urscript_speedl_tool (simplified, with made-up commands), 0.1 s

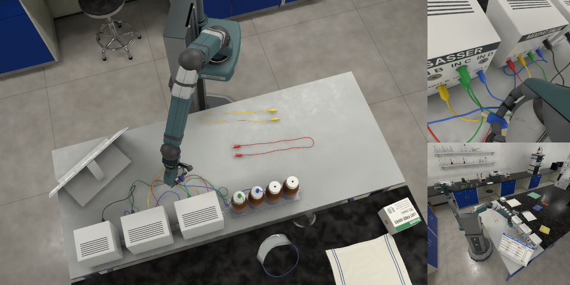R -193 1835 654, 42 88 22, -66 47 -59, 3, tips 18 34 107, 19 58 107, 6 45 62. Base. Camera 1943, -3 91 41, 100 3 0

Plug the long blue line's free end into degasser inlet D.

speedl(in_tool([0.060, 0.088, -0.009, -0.25, 0.85, 0.70]), a=5)
rq_move(255)
set_thumb([0.000, 0.000, 0.000])
set_index([0.000, 0.000, 0.000])
set_middle([0.000, 0.000, 0.000])
set_base([0.000, 0.000, 0.00])
